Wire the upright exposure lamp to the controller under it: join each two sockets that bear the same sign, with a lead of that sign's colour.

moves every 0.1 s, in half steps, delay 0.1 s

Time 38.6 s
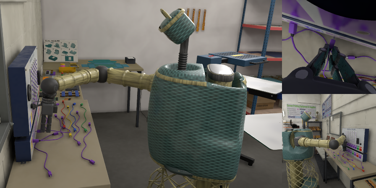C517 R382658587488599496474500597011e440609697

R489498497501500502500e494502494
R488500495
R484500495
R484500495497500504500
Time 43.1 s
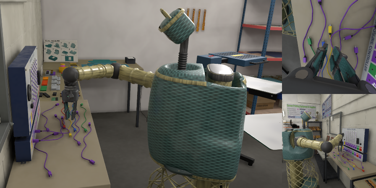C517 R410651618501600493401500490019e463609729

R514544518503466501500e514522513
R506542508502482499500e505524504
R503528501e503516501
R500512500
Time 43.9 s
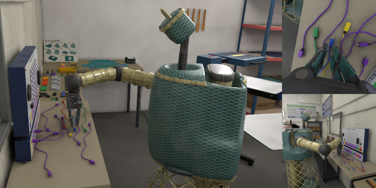C517 R412661621502600494405500469019e465613731

hold
hold
hold
R499508498
R499516498500498500500
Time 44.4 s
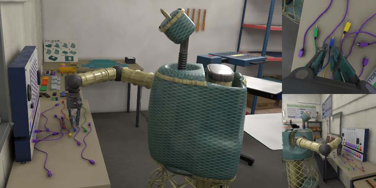C517 R413661621502600494405500469019e465613731

R499522498
R499524498500498500500
R502518499e500512500
R502510499e503512501
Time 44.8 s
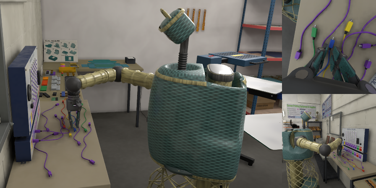C517 R412666620502600494405501467019e465615731

hold
hold
R502504499
hold
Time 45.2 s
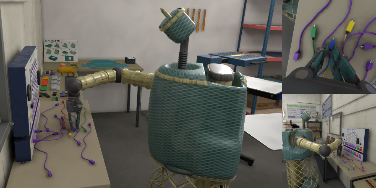C517 R413667620502600494405500467019e466616731

R500500500500500500481
hold
hold
hold
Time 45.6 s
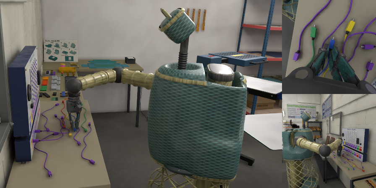C517 R413667621502600494405500467012e466616731

hold
hold
R500486500
R502470499
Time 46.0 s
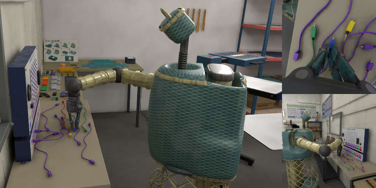C517 R413666621502600494405500467011e466615731

R499442494500506500500e493474495
R495424487500516500500e488468490
R490430469497538499500e477468478
R486448453497558499500e469472467
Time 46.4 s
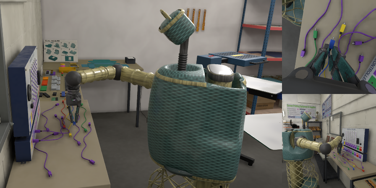C517 R412652618501600493402500481011e463609729

R483476443498566501500e464486462
R482490441498568501500e464486458
R484500440498570501500e465494460
R483500439496570502500e464494453
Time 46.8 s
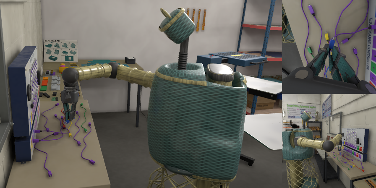C517 R408649605497600493405500531011e455606720

R481500435496568502500e464492453
R480504433496568502500e462492445
R479498432496570502500e461486439
R479502432498570501500e460494437
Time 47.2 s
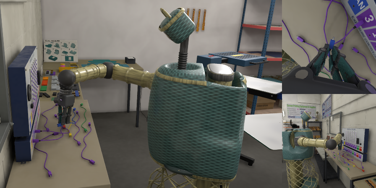C517 R404650591493599493432500574011e447604709

R474502430499568503500e460496433
R471516432499564503500e462496429
R463532447499546503500e470510443
R454534465499526503500e480514458
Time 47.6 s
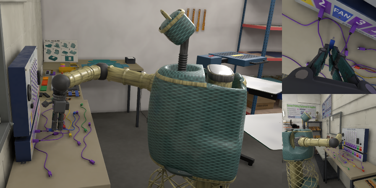C517 R397653578489599497470500596011e439604694

R464528483e486516478
R477524492
R486508499
hold
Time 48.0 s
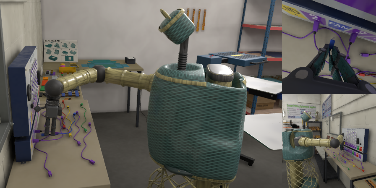C517 R391657575488599497475500597011e437606690

hold
R500500500
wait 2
R489500497499502503500
R478500493
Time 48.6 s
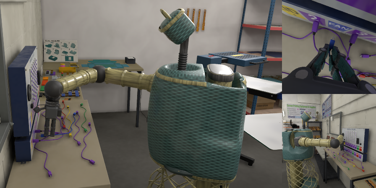C517 R391658575488599497475500597011e437606690

R476500493
R478500493
R484498495499500503500
R489498497e499508498
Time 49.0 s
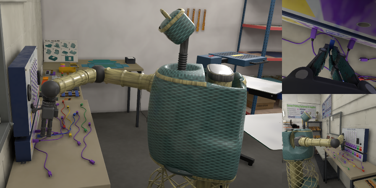C517 R386658574487599497475500597011e436606688

R490498498
R489498497
R486496496
R485496497
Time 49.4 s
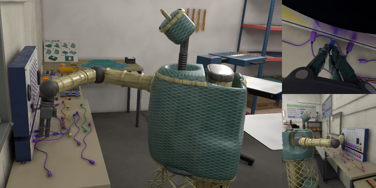C517 R385658573488599497475500597011e436606687

R485496497498500505500
R482496496
R486496496
hold
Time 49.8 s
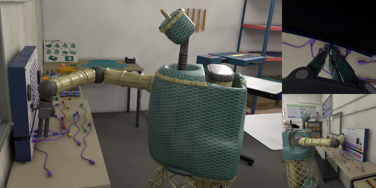C517 R383658573488599497475500597011e435606686

hold
R496498500
R503500501
R505500502
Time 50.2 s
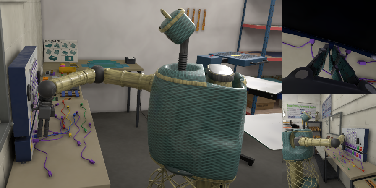C517 R383658573487599497475500597011e435606686

hold
hold
R502498499
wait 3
R500500500
hold
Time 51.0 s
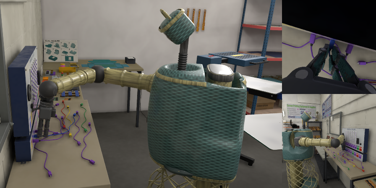C517 R383658573486599496475500597011e436606687

hold
hold
R500500500500500500512
hold
hold
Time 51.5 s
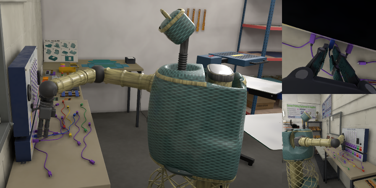C517 R383658573486599496475500597023e436606687

hold
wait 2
R513492502
R524482507
R542468516500494500500e512484527
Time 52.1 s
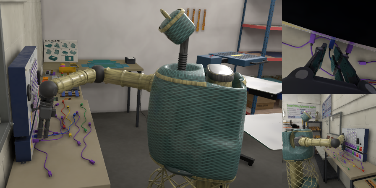C517 R385657573486599496475500597024e436604689

R556462525500486500500e517486536
R555472534501466497500e523490547
R543486543503448496500e526502554
R534496547503438496500e527506551
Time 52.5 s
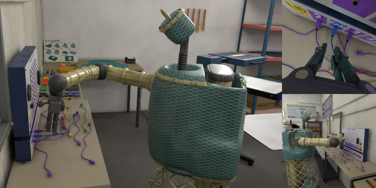C517 R396650580487599494459500591024e441603699

R528498549503434496500e527508551
R526498545503434496500e526508545
R525500543503434496500e525506539
R524504541504434495500e521510536
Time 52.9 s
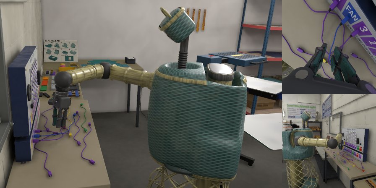C517 R401650588491599491425499566024e446603707

R520496542504436498500e521502532
R522498538504436498497e521504532
R524502537504434498500e520508525
R519506535504434500500e518506525
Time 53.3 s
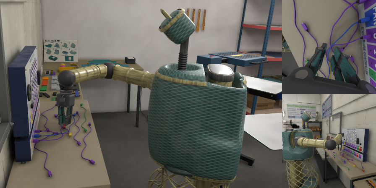C517 R407650598498600491402500517021e452605716

R520518533504438500500e515512519
R516534521504454500500e511516517
R511552512503472501500
R503542505
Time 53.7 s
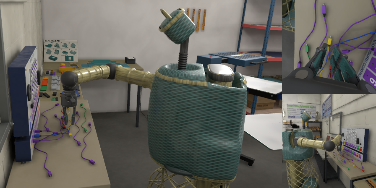C517 R410654604501600494402500480021e454608719

R501526502
R502514499500500500500e497510499
Re501512497
R498502501
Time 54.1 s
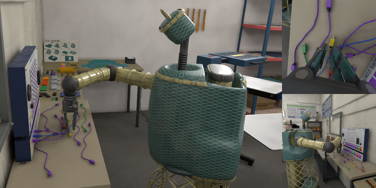C517 R411661605501600494403500475021e455612720

R499498498500500500500
hold
hold
hold
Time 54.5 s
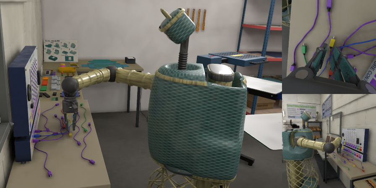C517 R411661605501600494403500475021e455612720

R500498500
hold
R500498500
hold
hold
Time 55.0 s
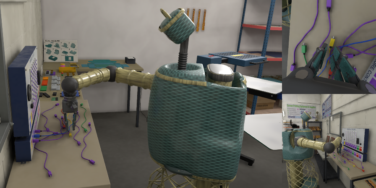C517 R411661605501600494403500475021e455612720

hold
R499506498
R499514498
R498522496500498500500
R498524496
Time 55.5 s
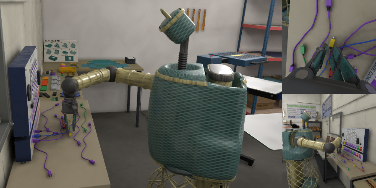C517 R411663604501600494403500475021e455612719

R499518498
R500512500
hold
hold
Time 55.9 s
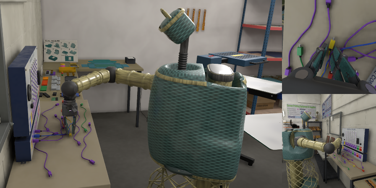C517 R410666604501600494403500474021e455613719

hold
R502502499504500500500e494502494
R501500497510500502500e489496488
hold
hold
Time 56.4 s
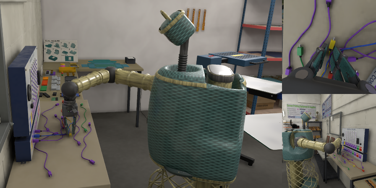C517 R410666604500600498403500474021e453612717

hold
hold
R500500500500500500479
R500500500
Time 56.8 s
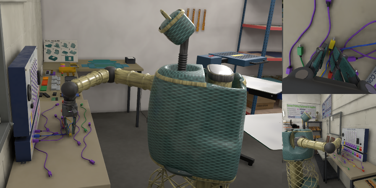C517 R410666604500600498403500474021e453613717

hold
hold
hold
hold
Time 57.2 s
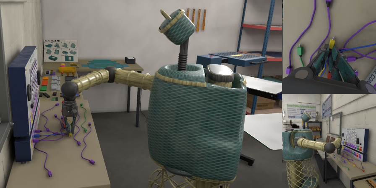C517 R410666604500600498403500474012e453612717

R503494489
R508488473
R514486445e470496457
R520488419e458496438
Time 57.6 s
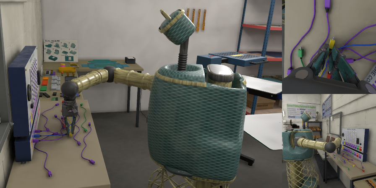C517 R411664600500600498403500474011e452611716

R526490400e452496422
R530488394e450496414
R525462398e453480416
R523444411499506498500
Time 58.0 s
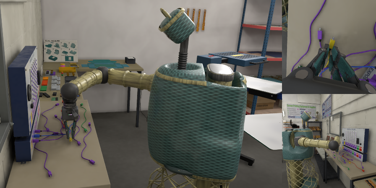C517 R417662579500600499403500474011e442610700

R508432434497526499500e475458445
R499448455496546500500e486476465
R487466471496560500500e491486480
R482486478496566500500e494490485
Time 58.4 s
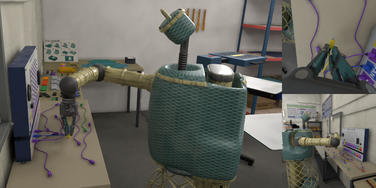C517 R417649566500600497400500504011e435603686

R481496476496568500500e495492487
R481500474495570503500e494498485
R481500474495570503500e492498477
R481500472495570503500e492492477
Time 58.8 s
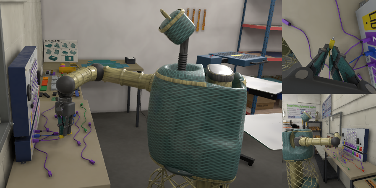C517 R413648561496600494415500553012e434602682

R480502470497568504500e490490469
R477502469497568504500e490490469
R473508467497570504500e488496461
R471512466496566505500e488498456
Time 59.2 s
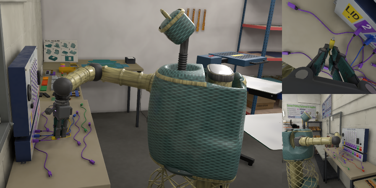C517 R409649555492600495446500584012e432600677

R462528471497548504500e489510463
R454538477499526503500e491518471
R461534487499512503500
R477522492
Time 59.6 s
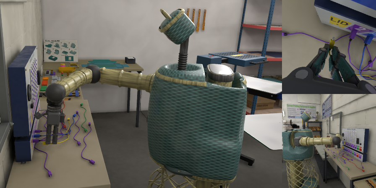C517 R400655549489599497474500597012e430602670

R489510497
hold
R497502499
R500500500
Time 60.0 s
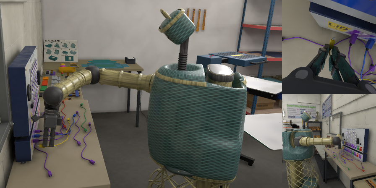C517 R398658548488599497475500597012e430603668

hold
hold
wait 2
R492500498502502499500
R482498496501504497500
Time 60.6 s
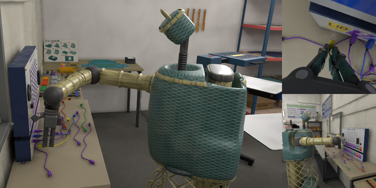C517 R397658548488599497475500597011e430603668

R478498493e497502486
R481500494e498506492
R486500494e498504492
R486498496e498500492
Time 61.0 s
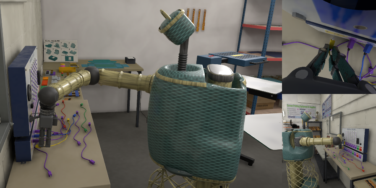C517 R393657547489599497477500597011e429603665

R492500498
R492496498499500503500
R489494497
R485492497
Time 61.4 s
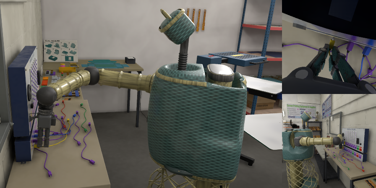C517 R392657547490599498477500597011e429603664

R482492496
R478494496
hold
R478496496498500510500
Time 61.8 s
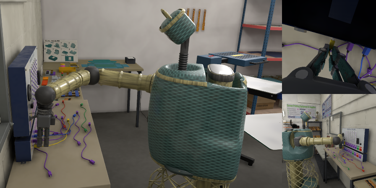C517 R392657547492600498476500597012e429603664

hold
hold
R475498495
R472496494
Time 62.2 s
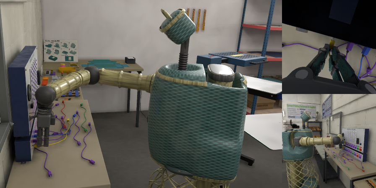C517 R392656547491600498476499597012e429602663

R472498494
hold
hold
R472502494496500509500
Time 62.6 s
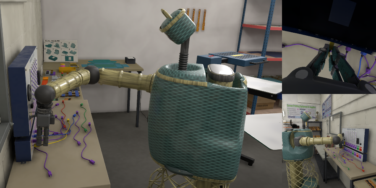C517 R392656546491600498476499597011e429602663

R469502494
hold
hold
hold
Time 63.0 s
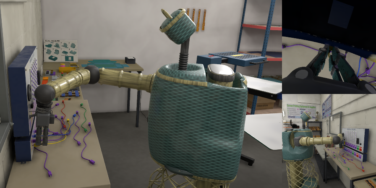C517 R391655546490599498477500597011e429602663

R470506495498500508500e499508498
R468506495
hold
hold
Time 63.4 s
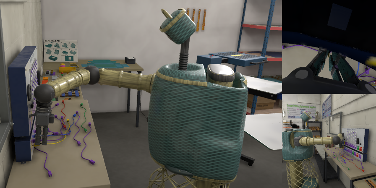C517 R390654546490599498476500597012e429602663

hold
R486510499
R498508501
R500506500
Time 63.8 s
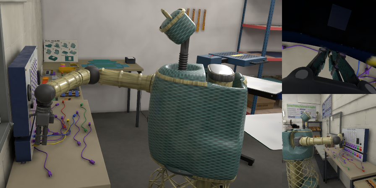C517 R391655546487599497476500597011e429602664

R501504497
R503500496
hold
hold
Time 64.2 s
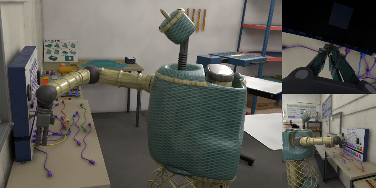C517 R391655546487599497477500597011e429602664

hold
hold
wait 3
R505502502
R509502504501500497500
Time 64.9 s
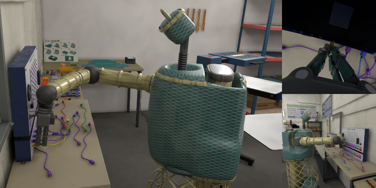C517 R391655546487599497476500597011e429602664

R512502505
R511500503501500497500e500506500
R505500502501500497500
hold
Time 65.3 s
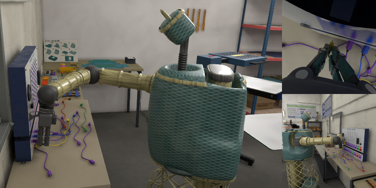C517 R393656547489599497476500597011e429603665

hold
R502500499
R503500501
R511492503
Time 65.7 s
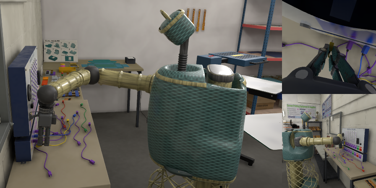C517 R393656547489599497476500597011e429602665

R524482507500498500500
R547472511500490500500e505490522
R563468516501478497500e506490524
R565478515502456495500e507492526
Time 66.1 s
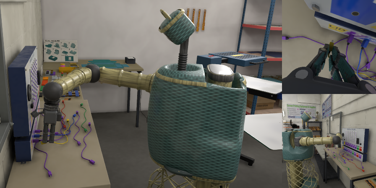C517 R402650549489599497469500595011e430600669

R559492514503438494500e506504524
R554500512503430494500e504512516
R551502511505430493500e503512514
R549512510506432494500e502508508
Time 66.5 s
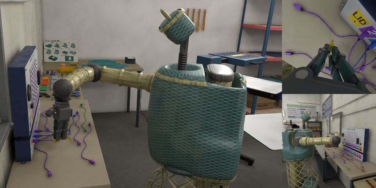C517 R414650552495600495428500569011e431601674

R545528508504438495500e501516506
R530554505504458498500e500532504
R513570502502480499500e499542503
R503562501e498534501
